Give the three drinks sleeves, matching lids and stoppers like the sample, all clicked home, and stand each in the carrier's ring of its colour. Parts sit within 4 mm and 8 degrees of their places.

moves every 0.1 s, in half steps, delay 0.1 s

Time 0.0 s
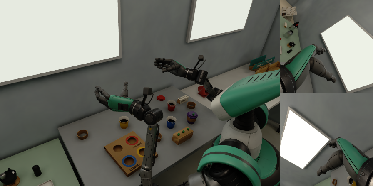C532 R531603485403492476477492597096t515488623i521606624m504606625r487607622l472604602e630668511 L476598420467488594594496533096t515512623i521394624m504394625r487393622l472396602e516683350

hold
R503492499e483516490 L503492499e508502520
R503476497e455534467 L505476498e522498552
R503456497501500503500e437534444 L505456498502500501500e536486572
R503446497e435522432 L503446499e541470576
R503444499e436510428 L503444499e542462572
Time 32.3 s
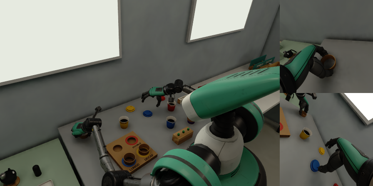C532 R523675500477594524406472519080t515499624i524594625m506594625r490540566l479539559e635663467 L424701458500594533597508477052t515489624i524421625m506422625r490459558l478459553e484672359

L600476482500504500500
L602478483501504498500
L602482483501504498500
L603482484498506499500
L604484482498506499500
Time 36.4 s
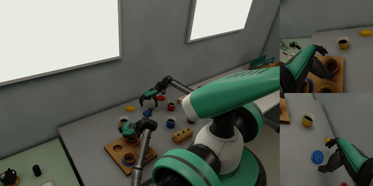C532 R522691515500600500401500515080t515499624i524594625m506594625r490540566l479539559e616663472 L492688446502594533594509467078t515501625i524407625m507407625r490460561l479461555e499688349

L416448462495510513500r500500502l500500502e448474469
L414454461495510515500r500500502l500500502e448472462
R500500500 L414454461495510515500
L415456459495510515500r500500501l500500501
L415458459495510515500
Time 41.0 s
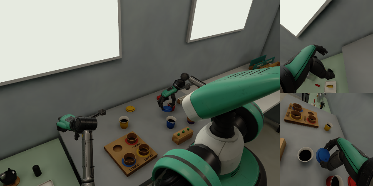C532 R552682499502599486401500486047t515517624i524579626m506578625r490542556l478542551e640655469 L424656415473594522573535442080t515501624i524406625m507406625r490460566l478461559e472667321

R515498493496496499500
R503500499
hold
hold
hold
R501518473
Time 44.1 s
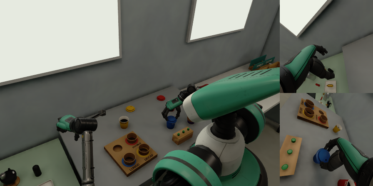C532 R555691483500600500401500484047t515514624i523576624m506576623r490543556l478542551e654655459 L425656414472593522573536442080t515501624i524406625m507406625r490460566l478461559e473667321

R508516503499500496500
R506504502501500498500
R504492501500500500500
R504484501
R501474498
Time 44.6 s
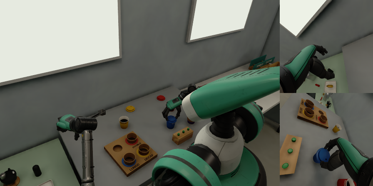C532 R556690483499600500401499483047t515516624i523578625m506578625r490543556l478542551e655656457 L424656415472594522573535442080t515501624i524406625m507406625r490460566l478461559e472667321

R488464492
R474456484501498498500
R454458473
R443466465500498500500
R434472459e449502537
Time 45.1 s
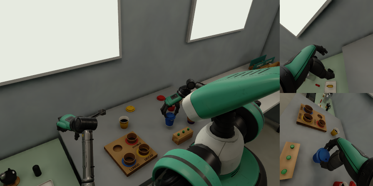C532 R551681480500600500402500483047t515516624i523579625m506578625r490543556l478542551e652649463 L424656415472594522573535442080t515501624i524406625m507406625r490460566l478461559e472667321

R423476449499498502500
R413478439499496502500
R410478436
R413480433500496500500t502512499m500494499
R420482427
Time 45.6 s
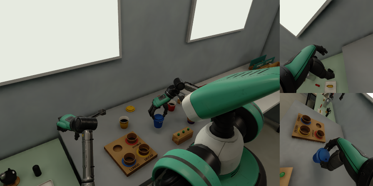C532 R531675467501600500402501480047t515516624i523579625m506578625r490543556l478542551e632657471 L424656415472594522573535442080t515501624i524406625m507406625r490460566l478461559e472667321

R426484423499496502500
R429486419
R434488417501496503500
R440490413
R444492408499496502500
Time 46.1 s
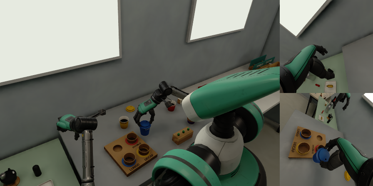C532 R511672447501600500403501477047t516516624i523579625m506578625r490543556l478542551e605664472 L424656415472594522573535442080t515501624i524406625m507406625r490460566l478461559e472667321

R447494405
R451498404500496500500
R454502403
R459510411499498502500t500513498i500493499m500494498
R469522427499498502500
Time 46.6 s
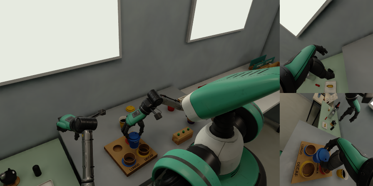C532 R497671423501600500403501474047t516516624i523579625m506578625r490543556l478542551e583665466 L424656415472594522573535442080t515501624i524406625m507406625r490460566l478461559e472667321

R481524451
R491514478
hold
R502498501
hold
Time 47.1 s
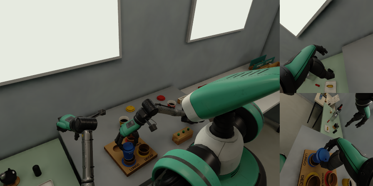C532 R492675412500600500404500474047t516516624i524578625m506577624r490543556l478542551e576667461 L424656415472594522573535442080t515501624i524406625m507406625r490460566l478461559e472667321

hold
hold
hold
hold
R503518503
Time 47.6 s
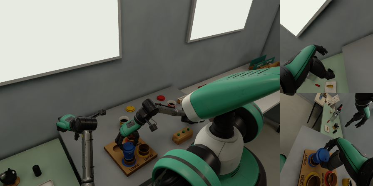C532 R492675412500600500404500473047t516516624i524578625m506577624r490543556l478542551e576667461 L424656415472594522573535442080t515501624i524406625m507406625r490460566l478461559e472667321

R504536506
R504540506
R503530503
R502518501
R499506497
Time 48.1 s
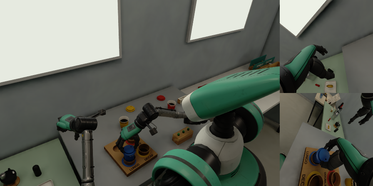C532 R493682413500600500404500473047t516516624i524578625m506577624r490543556l478542551e580670461 L424656415472594522573535442080t515501624i524406625m507406625r490460566l478461559e472667321

R494500498
R490498499
hold
R498496499
R503486499
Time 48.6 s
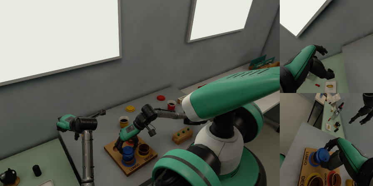C532 R491683412500600500404500473047t516516624i524578625m506577624r490543556l478542551e579670460 L424656415472594522573535442080t515501624i524406625m507406625r490460566l478461559e472667321

R503474499
R504464501
R506464502
R504476499
R503490499
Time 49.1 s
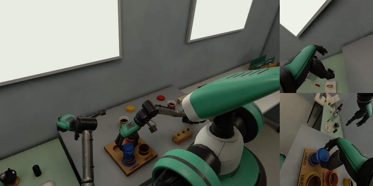C532 R492677413500600500404500474047t516516624i524578625m506577624r490543556l478542551e577668461 L424656415472594522573535442080t515501624i524406625m507406625r490460566l478461559e472667321

hold
hold
hold
hold
hold
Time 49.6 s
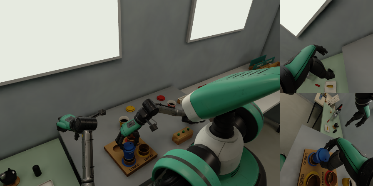C532 R492675412500600500404500473047t516516624i524578625m506577624r490543556l478542551e577667461 L424656415472594522573535442080t515501624i524406625m507406625r490460566l478461559e472667321

R500516500
R502532501
R502536501
R502528501
R500516500
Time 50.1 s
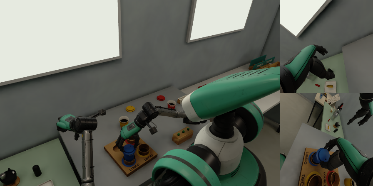C532 R493681413500600500404500473047t516516624i524578625m506577624r490543556l478542551e579670461 L424656415472594522573535442080t515501624i524406625m507406625r490460566l478461559e472667321

R498506499
R496500501
R492500499
hold
R498496499
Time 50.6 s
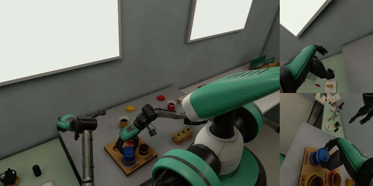C532 R492683413500600500404500473047t516516624i524578625m506577624r490543556l478542551e580670460 L424656415472594522573535442080t515501624i524406625m507406625r490460566l478461559e472667321

R502484501
R503472499
R504466499
R506464500
R506476500
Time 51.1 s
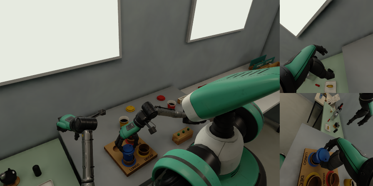C532 R492679413500600500404500474047t516516624i524578625m506577624r490543556l478542551e578669461 L424656415472594522573535442080t515501624i524406625m507406625r490460566l478461559e472667321

hold
R500498500
hold
hold
hold
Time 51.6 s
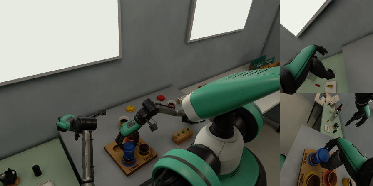C532 R492675413500600500404500474047t516516624i524578625m506577624r490543556l478542551e577668461 L424656415472594522573535442080t515501624i524406625m507406625r490460566l478461559e472667321

hold
hold
R501518498
R501536498
R500546500
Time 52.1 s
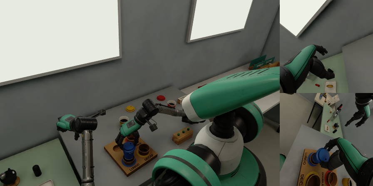C532 R492677412500600500404500473047t516516624i524578625m506577624r490543556l478542551e577668461 L424656415472594522573535442080t515501624i524406625m507406625r490460566l478461559e472667321

R500544500
R500540500
R503534499
R503524499
R500514500
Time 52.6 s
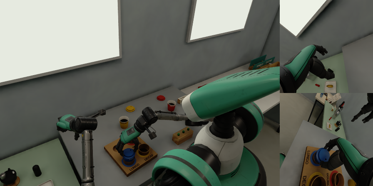C532 R492688412500600500404500473047t516516624i524578625m506577624r490543556l478542551e582672460 L424656415472594522573535442080t515501624i524406625m507406625r490460566l478461559e472667321

hold
hold
hold
hold
hold
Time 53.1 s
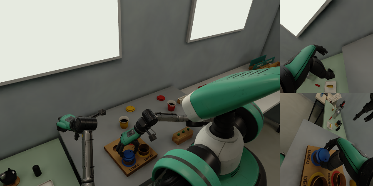C532 R492690412500600500404500473047t516516624i524578625m506577624r490543556l478542551e583673460 L424656415472594522573535442080t515501624i524406625m507406625r490460566l478461559e472667321

hold
hold
hold
hold
hold
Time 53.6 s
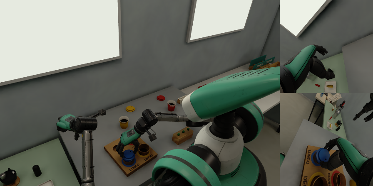C532 R492690412500600500404500473047t516516624i524578625m506577624r490543556l478542551e583673460 L424656415472594522573535442080t515501624i524406625m507406625r490460566l478461559e472667321

hold
Ri498493499m501494498
hold
hold
hold
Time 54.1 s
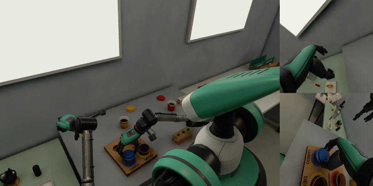C532 R492690412500600500404500474047t516516624i523579625m506578624r490543556l478542551e583673460 L424656415472594522573535442080t515501624i524406625m507406625r490460566l478461559e472667321

hold
hold
hold
hold
hold
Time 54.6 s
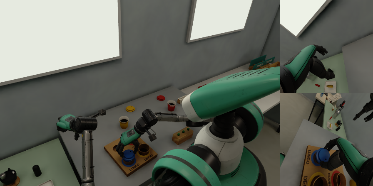C532 R492690412500600500404500474047t516516624i523579625m507578624r490543556l478542551e583673460 L424656415472594522573535442080t515501624i524406625m507406625r490460566l478461559e472667321

hold
hold
hold
hold
hold
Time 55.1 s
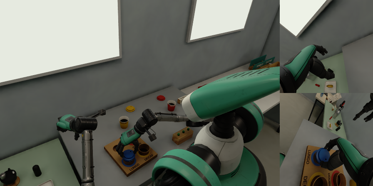C532 R492690412500600500404500474047t516516624i523579625m507578624r490543556l478542551e583673460 L424656415472594522573535442080t515501624i524406625m507406625r490460566l478461559e472667321

R500498500t500508499i500495500m500496499
R500496500t500502500i500499500m500499500
Rt500499500i500501500m500501500
Rt500499500i500502500m500501500
R500496500t500498500i500502500m500502500
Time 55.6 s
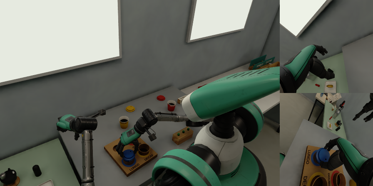C532 R492689412500600500404500474049t516515624i523579625m506578624r490543556l478542551e583673460 L424656415472594522573535442080t515501624i524406625m507406625r490460566l478461559e472667321

R501490503499500502500t500498500i500503500m500502500
R505476521501506509500t500493500i500507500m500507500r500499502l500499501
R511466546501512515500t500488500i500512500m500512501r500500504l501498505
R518468574501518522500t500486500i500512500m500513501r500499505l500499503
R523478597503522527500r500499503l501498505
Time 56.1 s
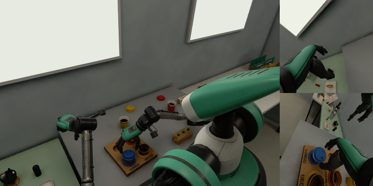C532 R493685417495600501403495477064t515508624i524588626m507586625r490542558l478541553e586672462 L424656415473594522573535442080t515501624i524406625m507406625r490460566l478461559e472667321

R525486609506526525500r500497504l500499504
R525492609505528523500
R524496606506528519500m500501500r500499503l500500502
R524498606505528517500r500500502
R526498607504528512500r500500502l501500501
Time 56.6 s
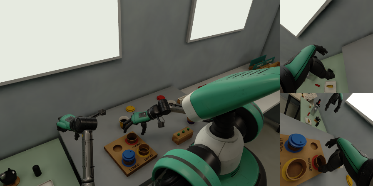C532 R499681444474596508403474499082t515498624i524595626m507595625r490540564l478539558e609671467 L424656415473594522573535442080t515501624i524406625m507406625r490460566l478461559e472667321

R527500609504530508500r500500502
R527500607501530503500
R528502606499530502500
R530502606499530502500
R534502606499530502500e534476506
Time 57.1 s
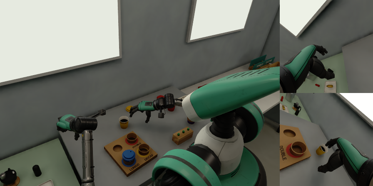C532 R506681472471594517408468524082t515498624i524595626m507595625r490540566l479539559e623667469 L424656415472594522573535442080t515501624i524406625m507406625r490460566l478461559e472667321

R537502605501530503500e530476504
R537502605501532503500e527482501
R540504603499532502500
R542504602499532502500
R545506601499530502500
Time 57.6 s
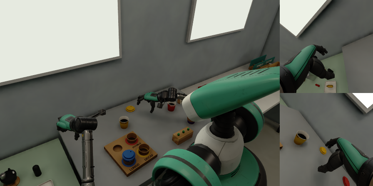C532 R516682500475594524419466548082t515498624i524595626m507595625r490540566l479539559e631661469 L424656415472594522573535442080t515501624i524406625m507406625r490460566l478461559e472667321

R547504600499530502500
R547504600499530502500
R550506598496530501500
R552508599492528497500
R552506599489528494500
